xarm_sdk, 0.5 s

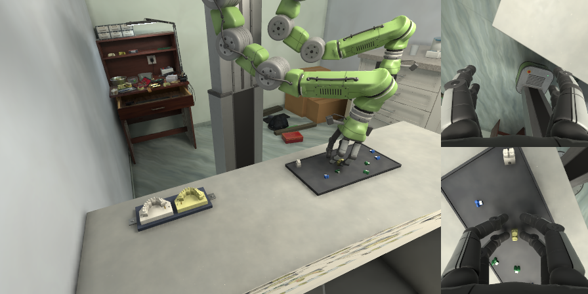R 488 -62 34, -19 -21 -96, -75 66 0, 18, tips 18 -17 147, 18 17 147, -18 17 146, -18 -17 146. L 400 381 122, 0 0 -100, 23 -97 0, 126, tips 18 74 147, 18 -74 147, -18 -74 147, -18 74 147. Base. Camera 843 -742 504, -73 47 -50, 57 81 -7
right.set_servo_cartesian([487.8, -62.0, 34.3, 180.0, -16.4, -131.0])
right.set_gripper_position(122)
right.move_thumb(18.4, -17.3, 146.7)
right.move_index(18.4, 16.8, 147.0)
right.move_middle(-18.4, 16.5, 146.4)
right.move_ring(-18.4, -16.9, 146.5)
left.set_servo_cartesian([399.6, 381.2, 121.5, -179.9, 0.0, 13.2])
left.set_gripper_position(850)
left.move_thumb(18.4, 74.0, 146.6)
left.move_index(18.4, -74.1, 146.5)
left.move_middle(-18.4, -74.1, 146.5)
left.move_ring(-18.4, 74.1, 146.5)
base.move(0.0, 0.0, 0.0)

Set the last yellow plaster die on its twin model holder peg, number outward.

right.set_servo_cartesian([487.9, -61.4, 29.2, 180.1, -16.2, -131.1])
right.move_index(18.4, 16.9, 147.0)
right.move_middle(-18.4, 16.6, 146.4)
right.move_ring(-18.4, -16.6, 146.4)
left.set_servo_cartesian([399.4, 381.2, 121.6, -179.9, 0.0, 13.2])
base.move(0.1, 0.0, 0.0)
